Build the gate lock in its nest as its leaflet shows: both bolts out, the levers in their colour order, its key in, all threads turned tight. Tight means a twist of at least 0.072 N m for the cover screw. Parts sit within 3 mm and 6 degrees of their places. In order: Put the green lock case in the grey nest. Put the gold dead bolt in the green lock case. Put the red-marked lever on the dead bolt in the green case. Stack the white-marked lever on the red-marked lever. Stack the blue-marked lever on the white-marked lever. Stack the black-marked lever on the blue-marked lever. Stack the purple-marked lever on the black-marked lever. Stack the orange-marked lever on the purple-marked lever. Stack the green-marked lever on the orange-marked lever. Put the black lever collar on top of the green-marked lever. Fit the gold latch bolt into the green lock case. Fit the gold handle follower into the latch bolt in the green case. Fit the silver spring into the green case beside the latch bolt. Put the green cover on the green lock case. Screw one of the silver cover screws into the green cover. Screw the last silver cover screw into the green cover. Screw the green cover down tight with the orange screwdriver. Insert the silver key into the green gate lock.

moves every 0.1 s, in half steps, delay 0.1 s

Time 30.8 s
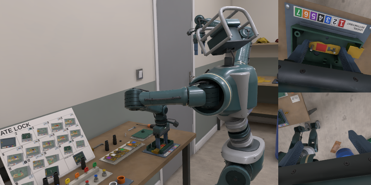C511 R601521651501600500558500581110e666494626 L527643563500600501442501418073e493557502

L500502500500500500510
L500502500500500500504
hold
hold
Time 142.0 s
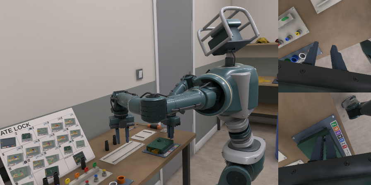C511 R541634572500600500564500423008e578564635 L477610511500600501597500525030e511551443

R500504500
R500506500
R500508500
R500508500
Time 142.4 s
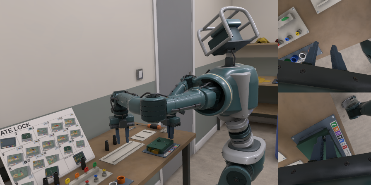C511 R541635572500600500564500423008e578564635 L477610511500600501597500525030e511551443

R500508500
hold
hold
R500500500502500501500
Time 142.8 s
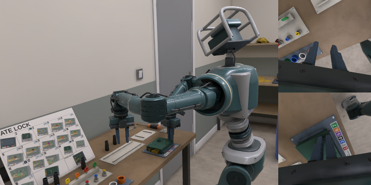C511 R541636572500600500564500423008e578565635 L477610511500600501597500525030e511551443

hold
hold
R500502500
hold
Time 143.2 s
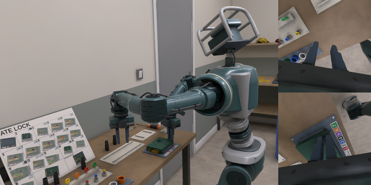C511 R541636572500600501564501423008e578565635 L477610511500600501597500525030e511551443

R500506500
R500506500500508500500
R500504500498548499500
R500504500498592499500
